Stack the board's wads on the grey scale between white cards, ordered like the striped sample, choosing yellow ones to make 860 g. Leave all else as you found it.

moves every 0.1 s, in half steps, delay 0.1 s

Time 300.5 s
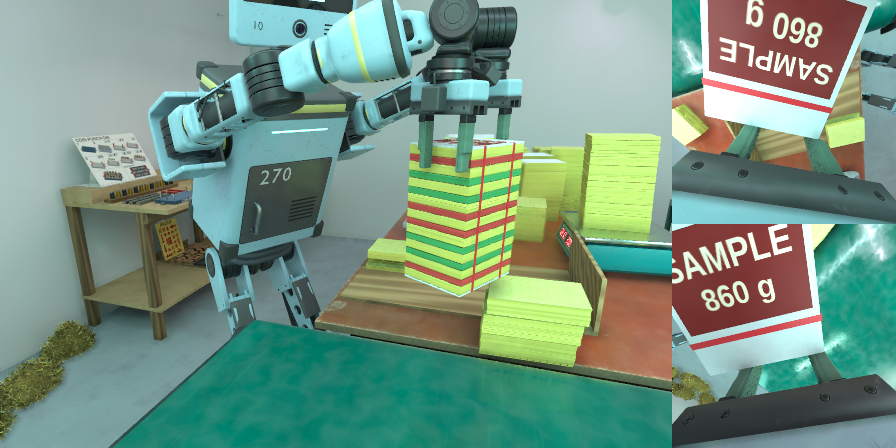C515 R542519414498600499564501423059e474484441 L571517452502600502436499576059e568480526

B505505514
B504504512
B503504510
B503503508
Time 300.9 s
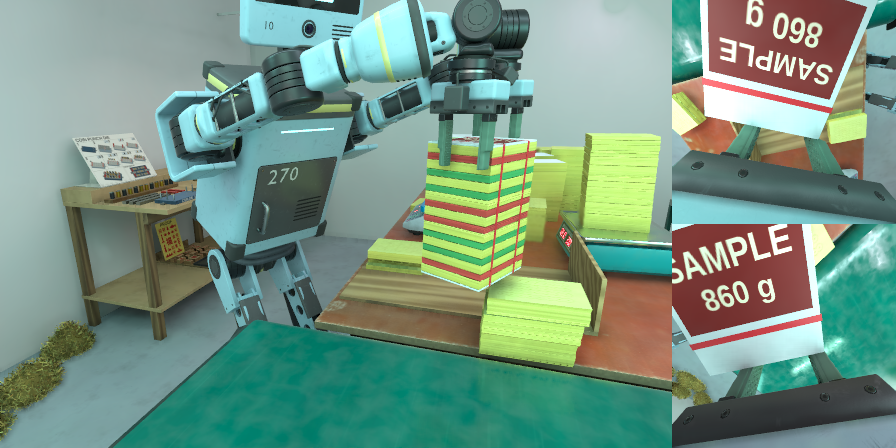C515 R551519419498600499568501426059e481484442 L578517458501600502432499574059e572480531

B502502505
hold
B500501502
B501501503
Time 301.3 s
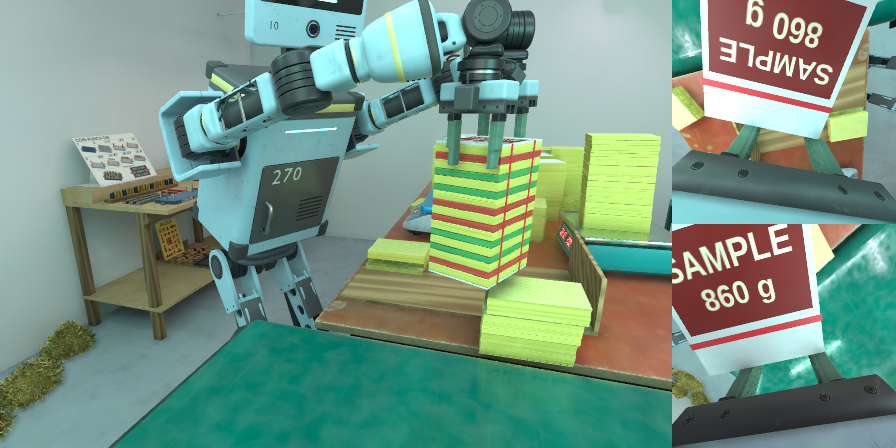C515 R555519420498600499569501427059e484484442 L581517460501600502431499572059e574480533

B502502506
R508494514 B503503508
B504504511
B505505513
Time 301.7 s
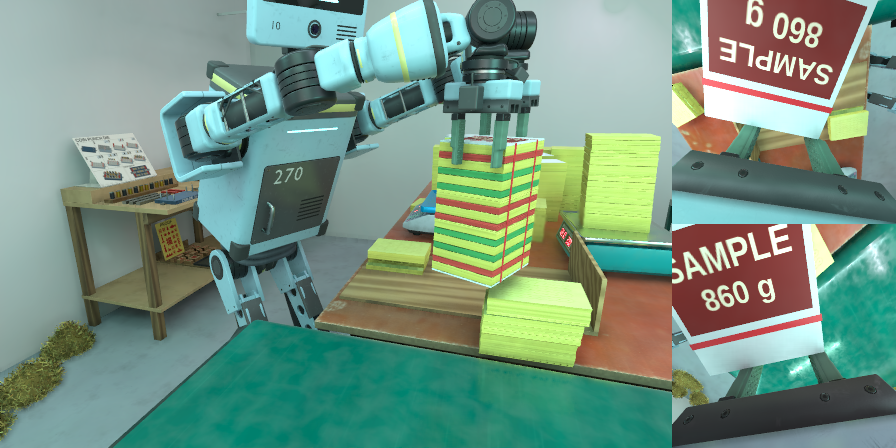C515 R557519422498600499570501429059e487484443 L583517462501600502430499571059e575480535

B505506514
B505506515
B505506516
B506506517
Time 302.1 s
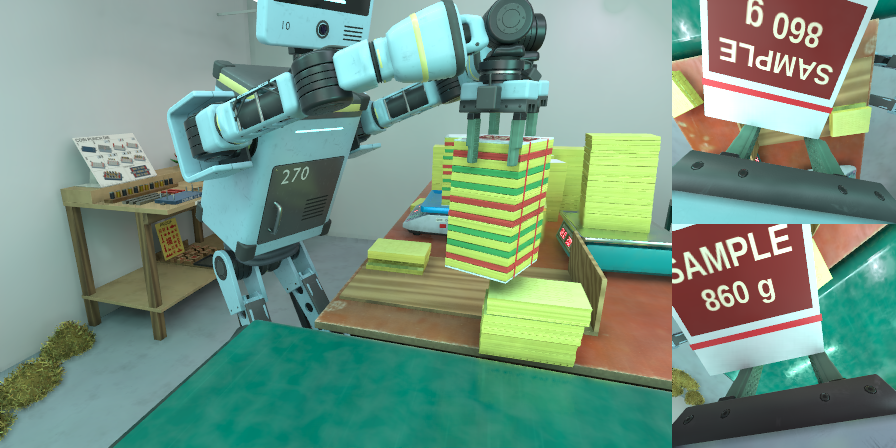C515 R566519427498600499573501432059e494484444 L590517468501600502427499568059e578480540

B506506516
B505506515
B505506514
B504505513
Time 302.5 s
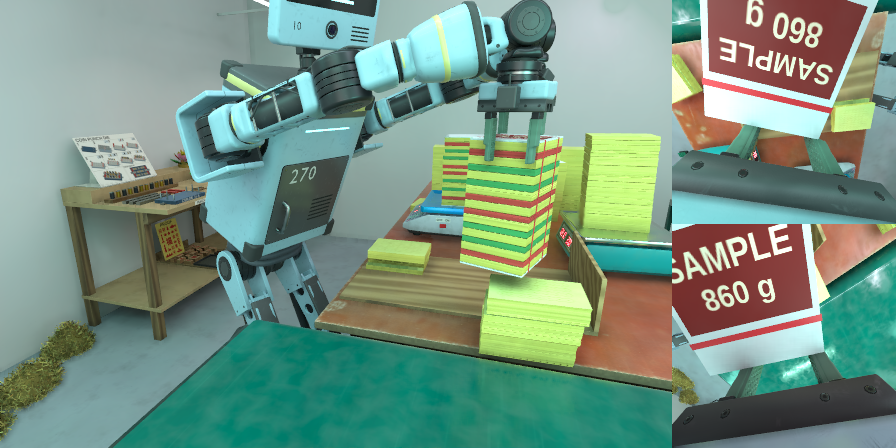C515 R575519432498600499576501435059e503484446 L597517474501600502424499565059e582480547

B504504511
B503503508
B502502506
hold
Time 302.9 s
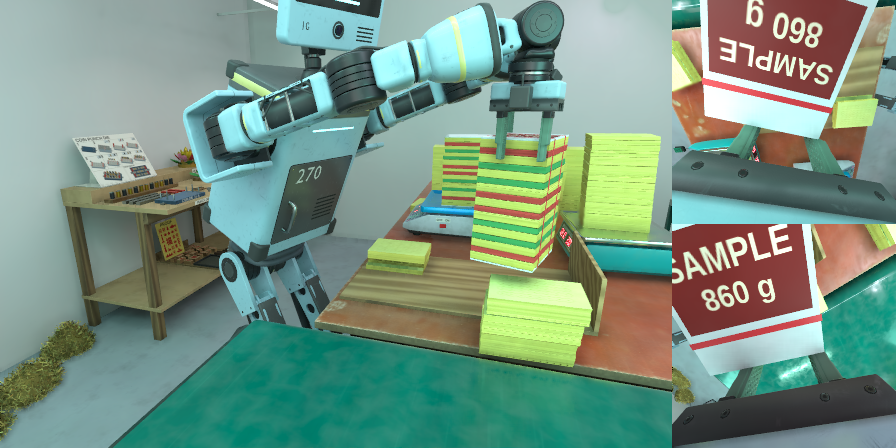C515 R582519437498600498578501438059e509484448 L602517479501600502422499562059e585480551

B500501502
B501501502
B502502505
B503503508
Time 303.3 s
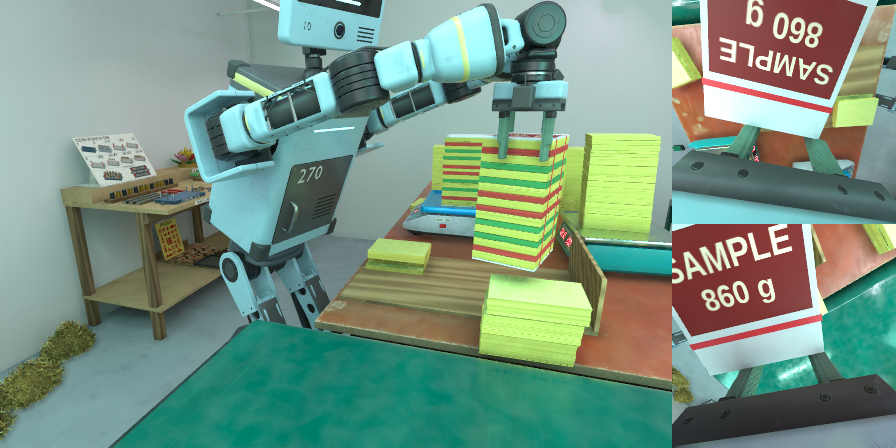C515 R583519438498600498579501439059e510484449 L603517481501600502421499561059e585480552

B504504510
B504505512
B505506514
B505506515
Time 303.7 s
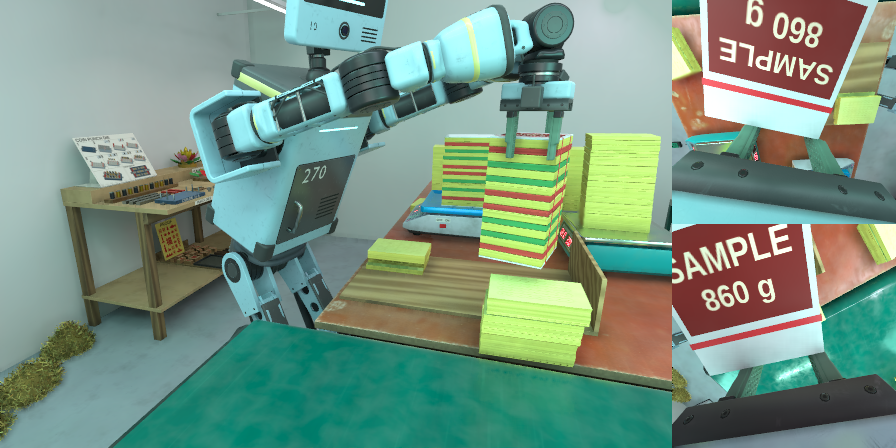C515 R587519441498600498580501440059e515484450 L606517484501600503420499559059e587480556

B506506516
B506506517
B506506517
B505506515
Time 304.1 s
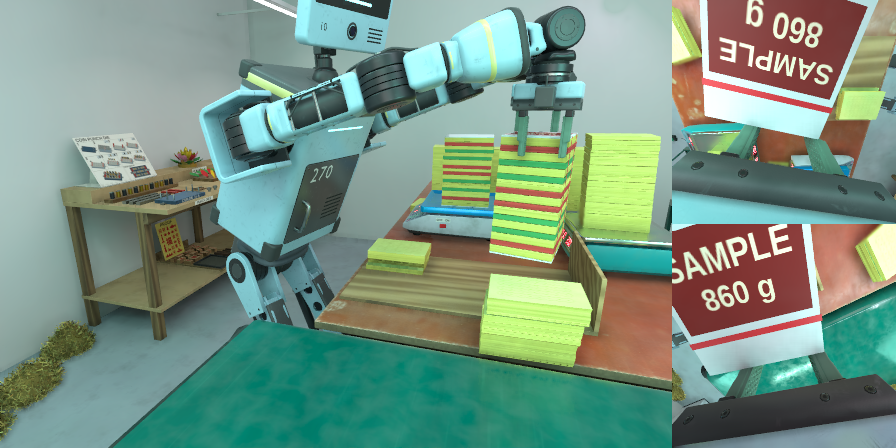C515 R597519448498600498583501445059e524484453 L613517493501600503416499555059e590480563

B505506514
B504505513
B504505512
B503504509
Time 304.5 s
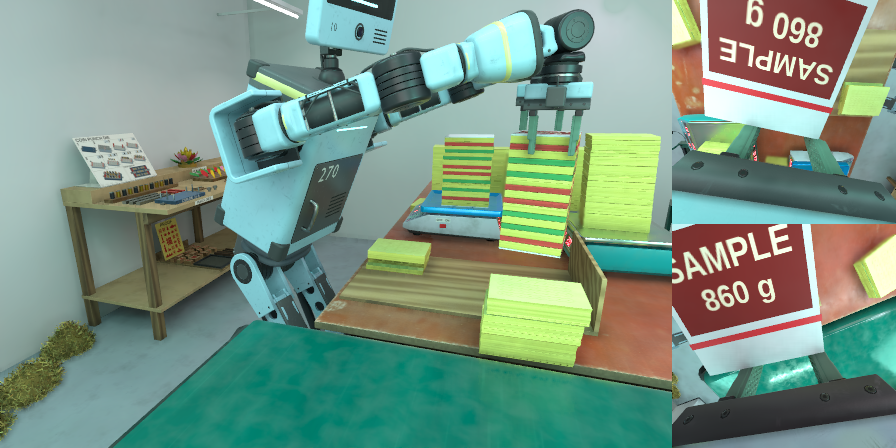C515 R605519455498600498586501449059e531484457 L619517500501600503414499551059e592480569

B502502506
B501501504
hold
B501501502
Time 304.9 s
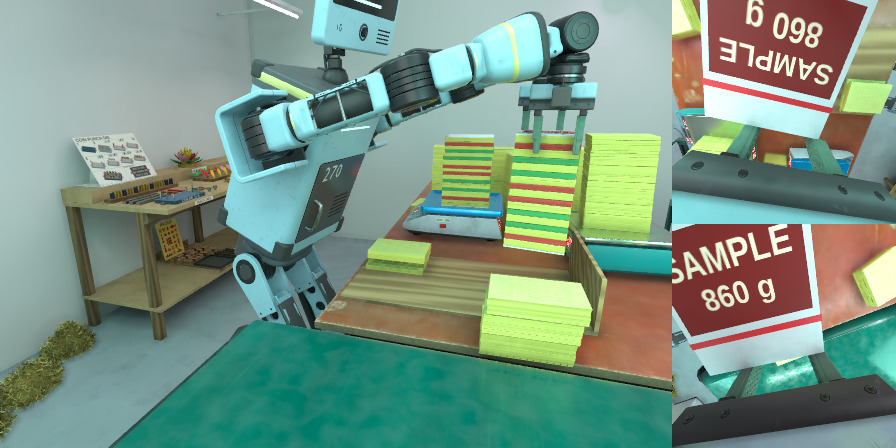C515 R608519458498600498587501451059e535484459 L622517504501600503413499549059e593480572

B502502504
B503503507
B503504510
B504504512
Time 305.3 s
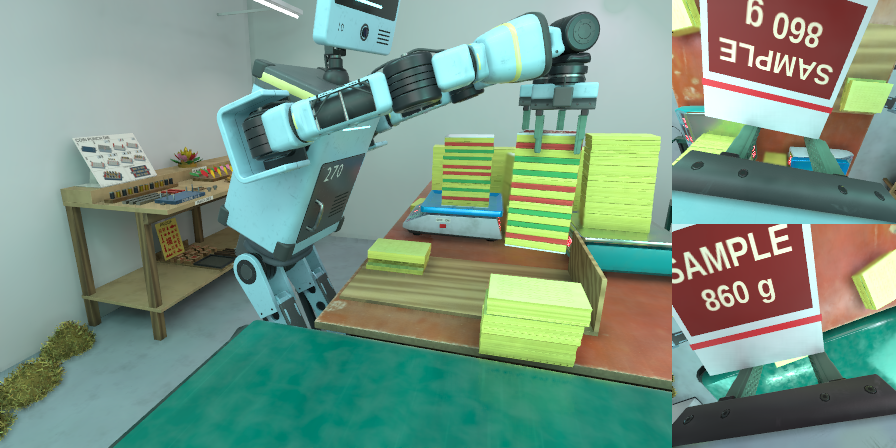C515 R610519460498600498588501452059e537484460 L623517506501600503412499548059e594480574

B505505513
B505506515
B505506516
B506506516
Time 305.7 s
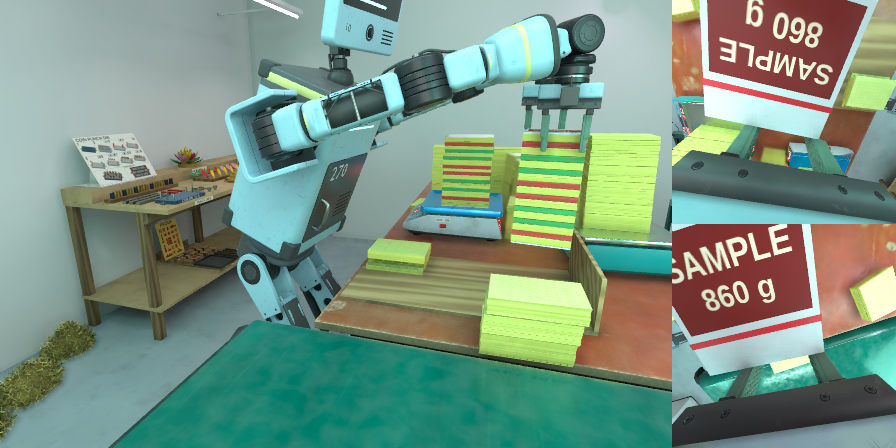C515 R615519466498600498589501455059e543484463 L627517512501600503411499545059e596480579

B506507516
B505507516
B505506515
B505505513
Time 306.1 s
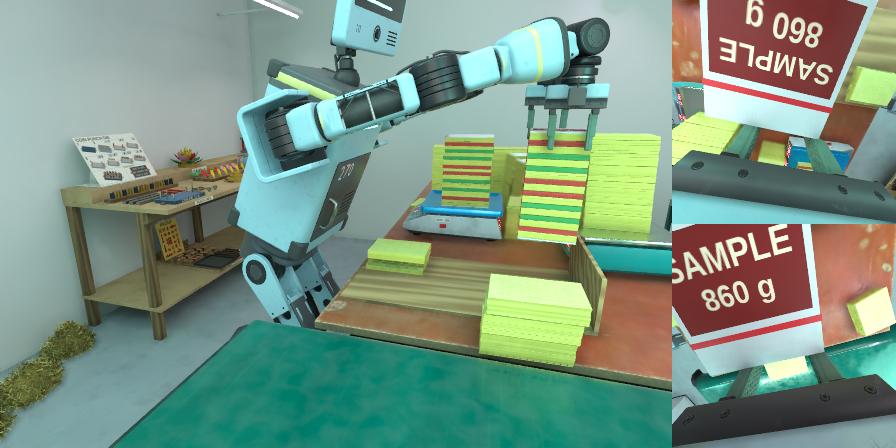C515 R624519475498600498592501460059e551484468 L633517522500600503408499540059e598480587

B504504512
B503503510
B502502507
B502502504
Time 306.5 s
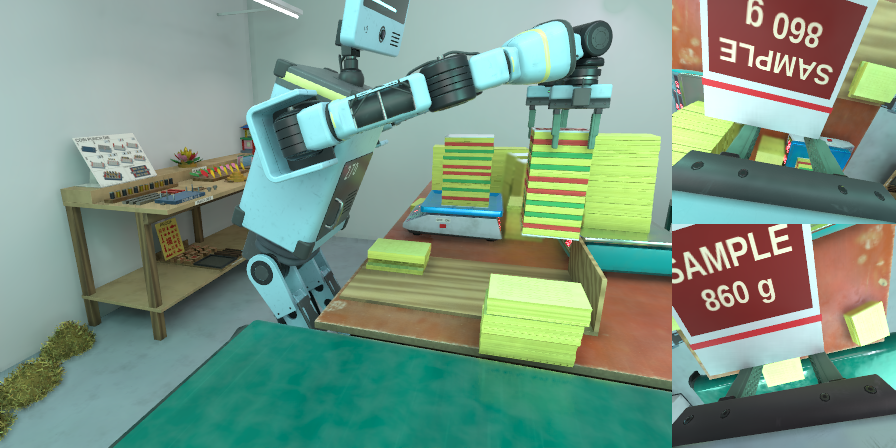C515 R629519481499600498593501463059e556484471 L636517528500600503407499537059e599480592

hold
B501501503
B502503507
B503504510
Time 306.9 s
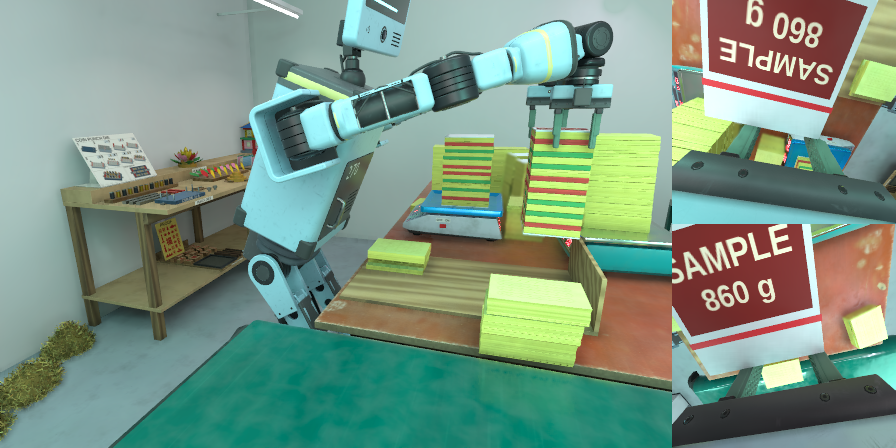C515 R630519483499600498593501464059e558484472 L637517530500600503407499536059e599480593

B503503508
hold
hold
hold
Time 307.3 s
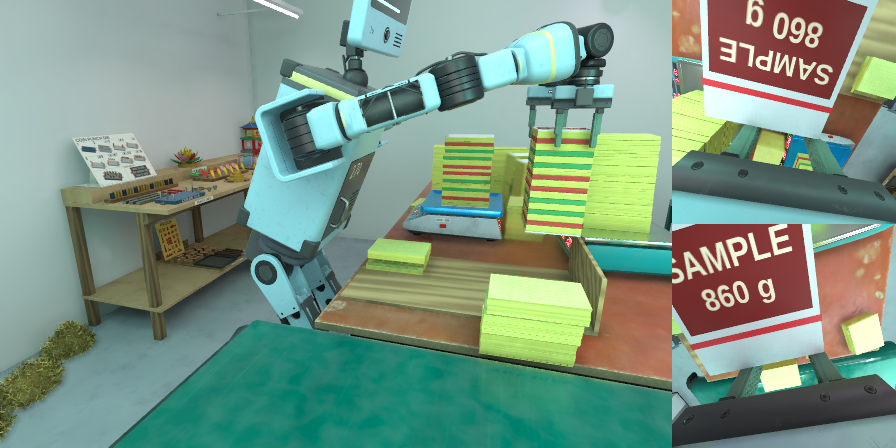C515 R634519488498600498594501466059e561484475 L639517535500600503406499534059e600480597

hold
hold
hold
hold
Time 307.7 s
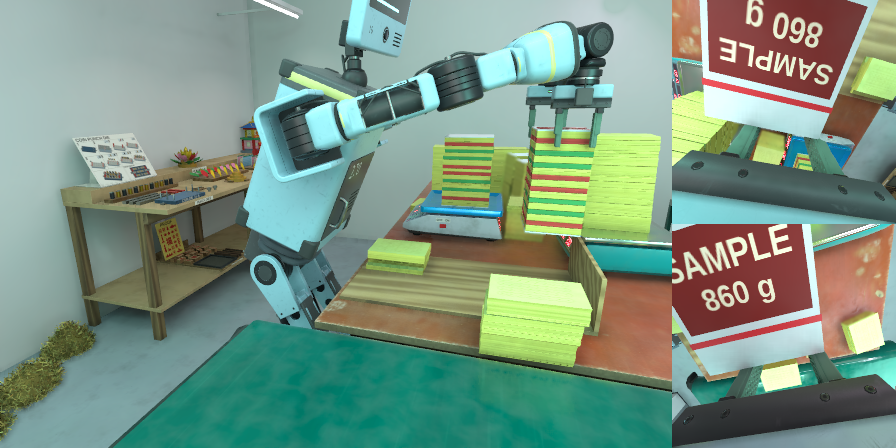C515 R633519487499600498594501466059e561484475 L639517534500600503406499534059e599480596

hold
hold
hold
hold
R490532508 L484530482
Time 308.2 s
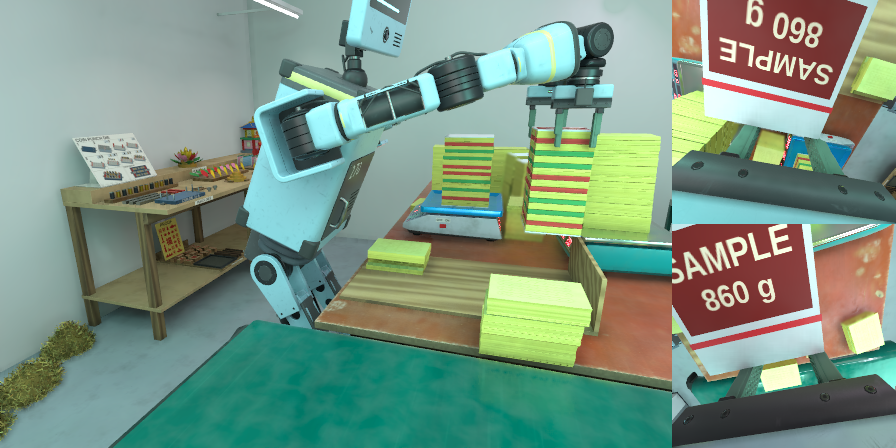C515 R633519487499600498594501466059e561484475 L639517534500600503406499534059e599480596

R482570502 L477570476
R486596502 L481596476
R496598510 L488598484
R500590516 L492590490
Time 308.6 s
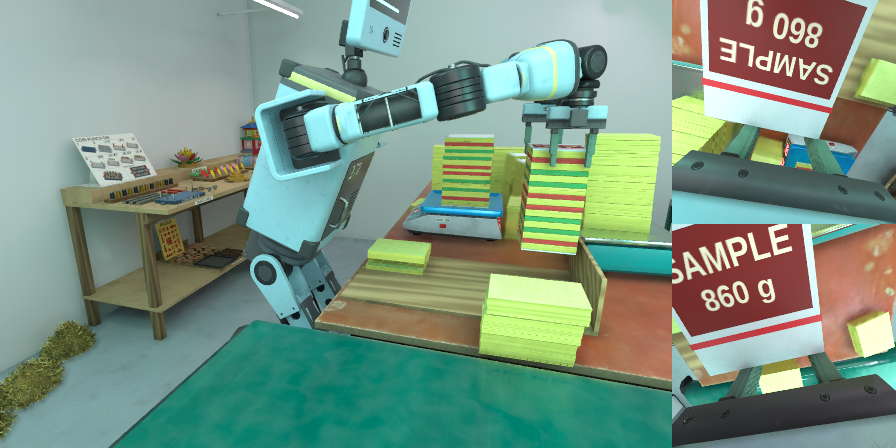C515 R631533485499600498594500466059e559491463 L636530532501600503406500533059e602487599

R500576518 L494576492
R498556514 L492558490
R498536514 L492536488
R500514514 L494514488
